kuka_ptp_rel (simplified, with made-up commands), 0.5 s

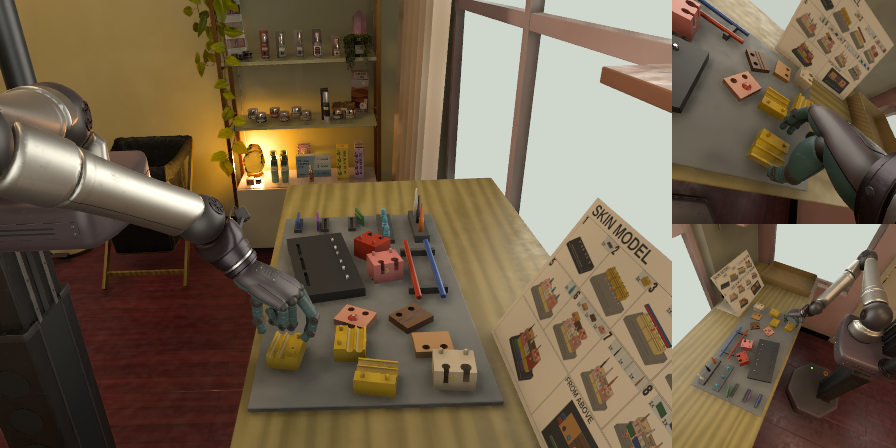R joints 76 80 52 131 24 -50 -82, 412 -102 70, 0 0 -100, 98 -19 0, 62, tips 15 8 125, 24 86 125, 6 85 125, -10 40 66, -22 39 60. Torso joints 852. Base. Camera 516 -834 615, -1 90 -43, 100 -1 -4

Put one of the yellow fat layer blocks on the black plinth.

PTP_REL {A1 -0.41, A2 0.85, A3 -0.53, A4 -0.60, A5 -0.75, A6 -0.20, A7 0.23}
GRIP(62.7)
